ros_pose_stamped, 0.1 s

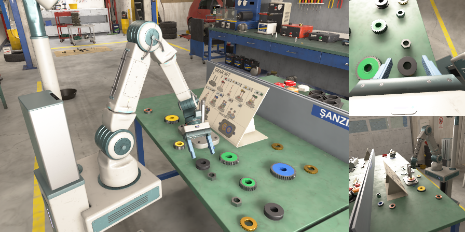R 354 -158 62, -24 -66 -71, -94 33 1, 73. Base. Camera -276 -767 644, 56 70 -43, 77 -63 -2
pose: {position: {x: 0.3544, y: -0.1583, z: 0.0622}, orientation: {x: 0.536, y: -0.754, z: 0.218, w: 0.312}}
gripper: {position: 0.0729}
base: {forward: 0.0000, left: 0.0000, turn_left: 0.000}

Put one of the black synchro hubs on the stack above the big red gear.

pose: {position: {x: 0.3546, y: -0.1584, z: 0.0585}, orientation: {x: 0.536, y: -0.754, z: 0.218, w: 0.312}}
